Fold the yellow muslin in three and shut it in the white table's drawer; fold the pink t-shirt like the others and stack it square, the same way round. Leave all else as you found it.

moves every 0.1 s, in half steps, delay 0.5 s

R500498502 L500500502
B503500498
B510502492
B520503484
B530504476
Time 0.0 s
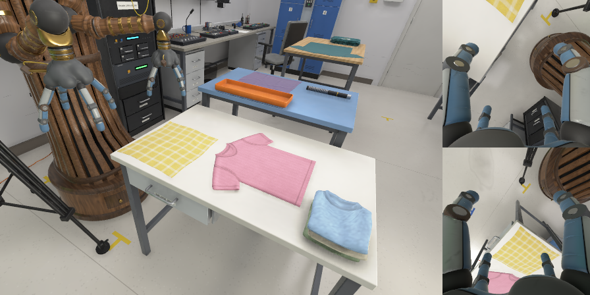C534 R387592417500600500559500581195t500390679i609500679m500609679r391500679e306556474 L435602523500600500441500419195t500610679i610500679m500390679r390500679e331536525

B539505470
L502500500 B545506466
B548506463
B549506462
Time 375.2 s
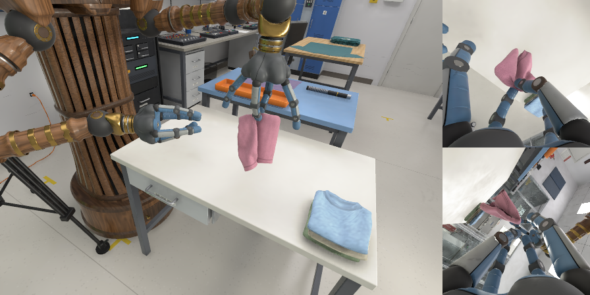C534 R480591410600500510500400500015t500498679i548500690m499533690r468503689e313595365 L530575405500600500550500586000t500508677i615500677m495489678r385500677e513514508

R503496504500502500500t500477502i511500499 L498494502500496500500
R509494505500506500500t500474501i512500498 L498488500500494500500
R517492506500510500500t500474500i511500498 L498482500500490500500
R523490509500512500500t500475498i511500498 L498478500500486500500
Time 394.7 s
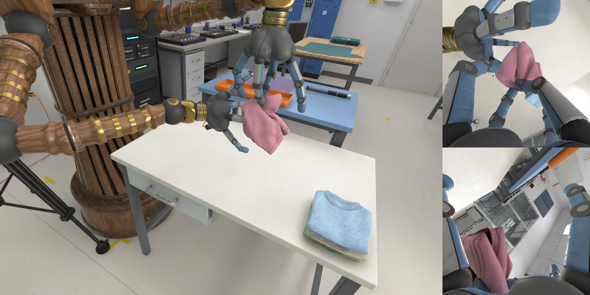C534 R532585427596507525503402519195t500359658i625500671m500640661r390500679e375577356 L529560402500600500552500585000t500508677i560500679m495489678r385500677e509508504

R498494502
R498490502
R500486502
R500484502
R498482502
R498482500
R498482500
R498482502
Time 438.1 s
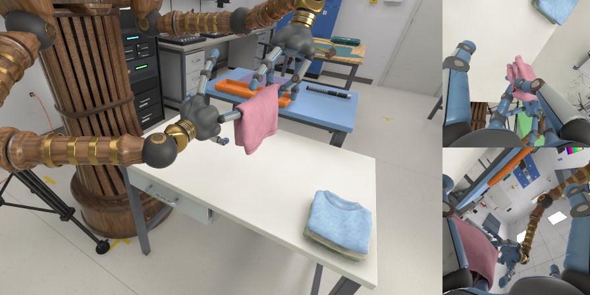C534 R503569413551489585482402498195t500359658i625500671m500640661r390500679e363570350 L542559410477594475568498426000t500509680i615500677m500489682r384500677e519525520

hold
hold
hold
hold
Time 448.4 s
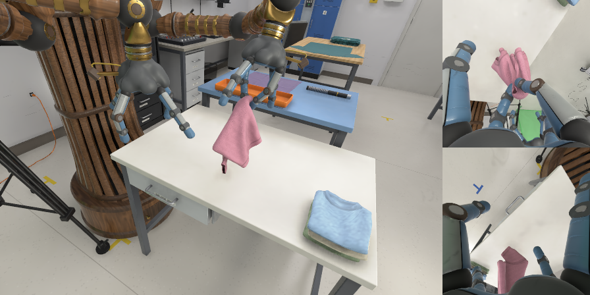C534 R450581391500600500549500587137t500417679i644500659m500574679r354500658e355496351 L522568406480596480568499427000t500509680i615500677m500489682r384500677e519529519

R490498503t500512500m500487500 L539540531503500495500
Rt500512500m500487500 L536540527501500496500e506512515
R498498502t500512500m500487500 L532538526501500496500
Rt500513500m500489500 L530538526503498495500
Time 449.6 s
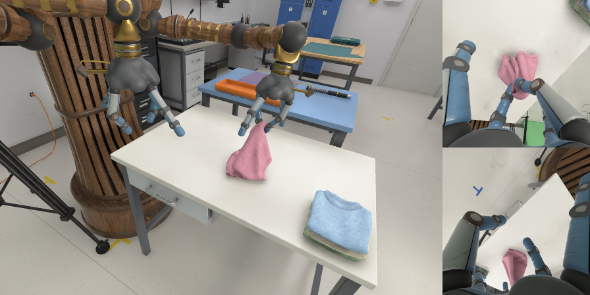C534 R444580391500600500549500587057t500459679i644500659m500535679r354500658e349499349 L541595419487598488568500426000t500509680i615500677m500489682r384500677e522540527

L534534528503500495500
L536534527503500495500
L536532527503500495500
L538530529503500495500
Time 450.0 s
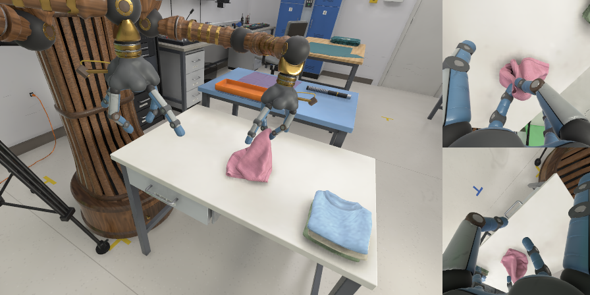C534 R444580391500600500549500587051t500463678i644500660m500534678r354500657e349499349 L548605424488599490568500426000t500509680i615500677m500489682r384500677e522544530

L536528527503500495500
L532524526501500496500
L525518521501500496500e500502500
L518510516
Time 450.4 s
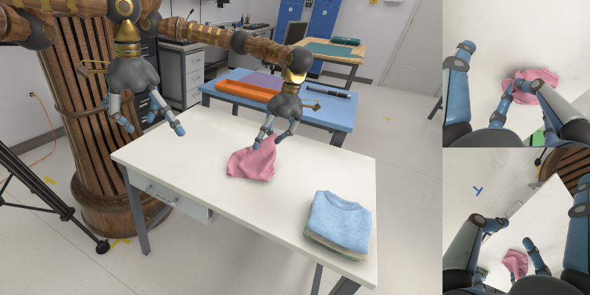C534 R444580391500600500549500587050t500465679i643500660m500535679r354500657e349499349 L556613430491599492568500426000t500509680i615500677m500489682r384500677e522547532

L509504509502500498500
L503502504
hold
L498498502
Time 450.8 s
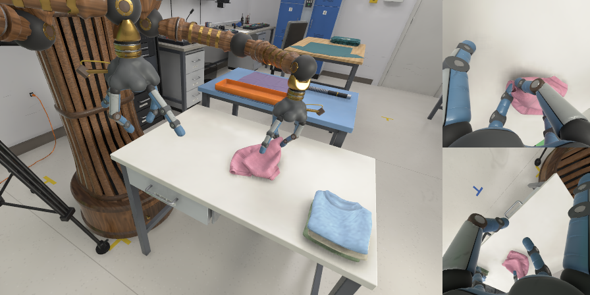C534 R444580391500600500549500587050t500465679i643500660m500535679r354500657e349499349 L564619436494600494567500426000t500509680i615500677m500489682r384500677e522550534

hold
Lt500473482i501500499m500541468r499500499
Lt500488490i511500495m500523482r490500495
Lt500512498i517500491m500492497r483500491
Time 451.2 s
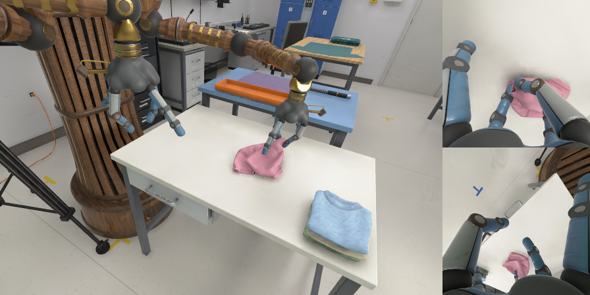C534 R444580391500600500549500587050t500465679i643500660m500535679r354500657e349499349 L566621437495600495567500426000t500509680i615500677m500489682r384500677e522549534

Lt500524500i522500487m500478498r478500487
Lt500523501i516500489m500474499r484500489
Lt500517501i513500490m500480501r489500491
Lt500506500i505500495m500492500r495500496
Li505500496m500499500r491500492
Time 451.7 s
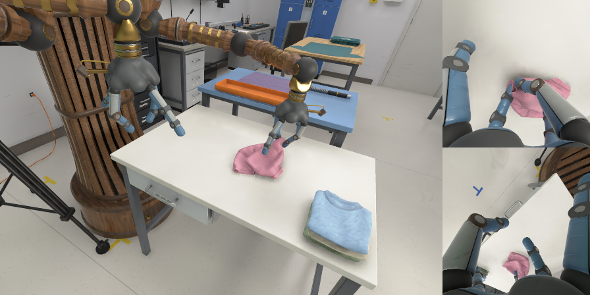C534 R444580391500600500549500587050t500465679i643500660m500535679r354500657e349499349 L566621438495600495568500426001t500509679i618500676m500488681r382500676e523549535

Li504500496r492500493
Lr495500496
hold
hold
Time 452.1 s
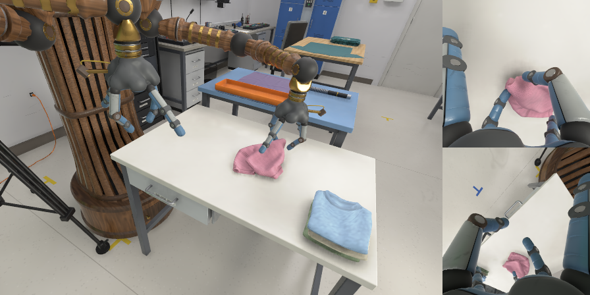C534 R444580391500600500549500587050t500465679i643500660m500535679r354500657e349499349 L566621438495600495567500426048t500533679i640500663m500466679r361500664e523549535

hold
hold
hold
hold
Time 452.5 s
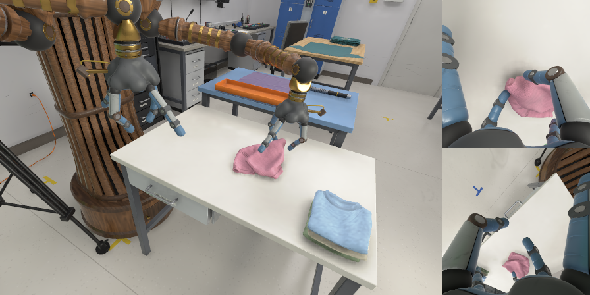C534 R444580391500600500549500587050t500465679i643500660m500535679r354500657e349499349 L566621438495600495567500426051t500535679i645500658m500465679r354500658e523549535

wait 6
R503498504 L500492502
R507498505 L500482502
R511500509 L500470502
R517500510 L500462502
R526500513 L502458502
R530502514 L505458503500498500500
R537504517 L504462501500486500500
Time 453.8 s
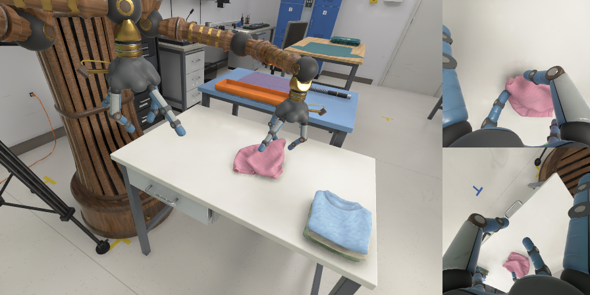C534 R445580392500600500549500587050t500465679i643500660m500535679r354500657e350499349 L566619438495600495567500426051t500535679i646500657m500465679r354500657e523549535

R541506519 L504468501502474500500e498480488
R543508522 L506470501504470497500e498480484
R545510522 L506472501504468497500e498482484
R547510522 L506476499502468500500e498482482
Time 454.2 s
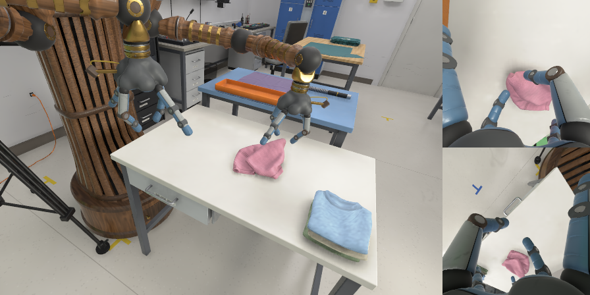C534 R450581394500600500549500587050t500465679i643500660m500535679r354500657e355499350 L567611438495600495568500426051t500535679i646500657m500465679r354500657e523546535

R547512522 L508476499502468500500e497484478
R547514522 L510476499504468497500e495488476
R547516522 L508480499504468497500
R547516522 L508482497502468498500
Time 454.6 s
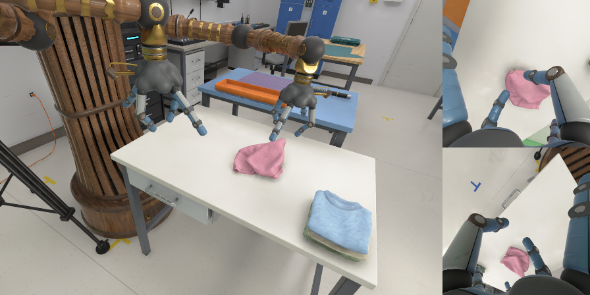C534 R459583398499600500549500587050t500465679i643500660m500535679r354500657e365500351 L569604438497600496581500441051t500535679i646500657m500465679r354500657e523541534

R547516522 L508484497502470498500
R547516522 L506488497504470499500
R547518522 L506490497504468499500
R547520522 L506494497502468498500
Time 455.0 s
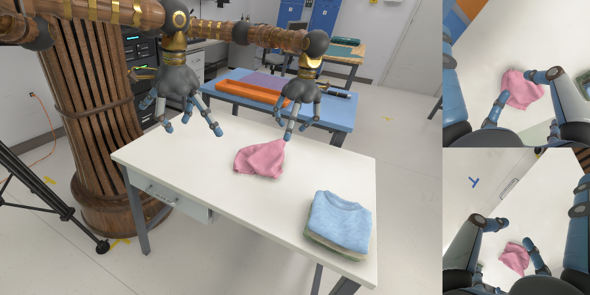C534 R470586402499600500549500587050t500465679i643500660m500535679r354500657e377502354 L571600437498600498593501463051t500535679i646500657m500465679r354500657e523537532

R547520522 L506496497500470498500
R547520520 L504496497500470500500
R547520520 L504496497500468500500e494496483
R547522520e547530522 L504496497500468500500
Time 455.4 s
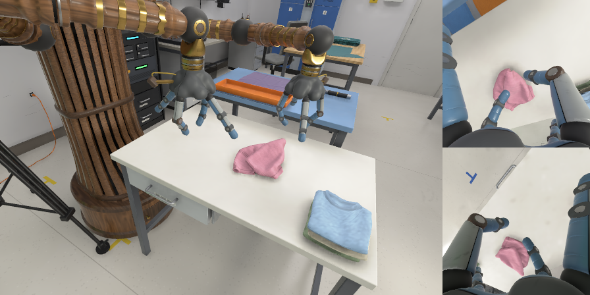C534 R481590407499600500549500587050t500465679i643500660m500535679r354500657e389505358 L573597437499600500599501487051t500535679i646500657m500465679r354500657e522535528

R545526520498502498500e548536524 L504494497500470500500
R545528520498504498500e546534526 L504496497500470500500
R547528520500504498500e544526528 L504496497500470498500
R545532520500504498500 L502498498500470500500
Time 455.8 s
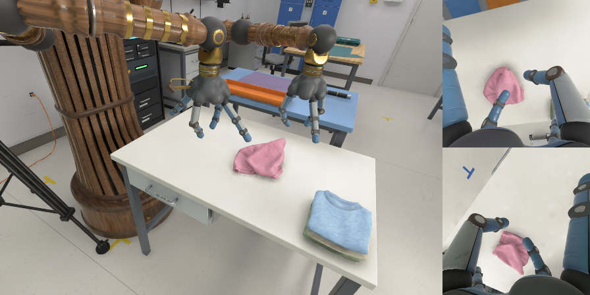C534 R493595412499600500549500587050t500465679i643500660m500535679r354500657e400509362 L575596436500600500599500512051t500535679i646500657m500465679r354500657e521535526

R543532520 L502496498500468500500
R541534519500502498500 L504496497500468500500
R538532515500504498500 L504496497500470500500
R534530514 L501498496500470500500
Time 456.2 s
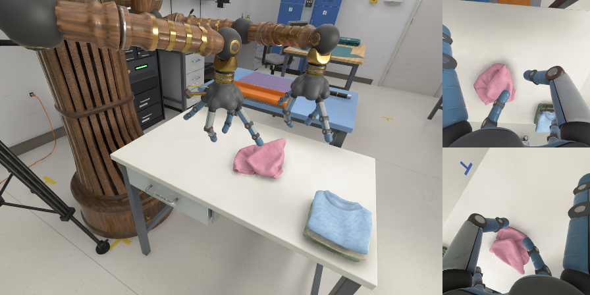C534 R503601416499600500551501586050t500465679i643500660m500535679r354500657e411515368 L576596435500600500593500536051t500535679i646500657m500465679r354500657e521534524

R530526512500502498500 L501498496500470498500
R526520511499502496500 L500496498500472498500e496494482
R519516509 L500496500500476500500
R511510507500502498500 L500496498500482500500
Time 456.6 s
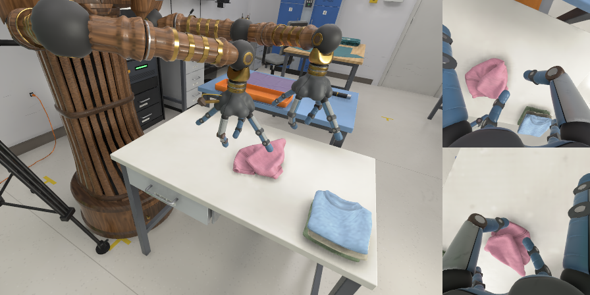C534 R514609421499600500553500585050t500465679i643500660m500535679r354500657e420520375 L578596434500600500582500558051t500535679i646500657m500465679r354500657e520534522

R506506503 L498500498500490500500
L498498500500496500500
hold
hold
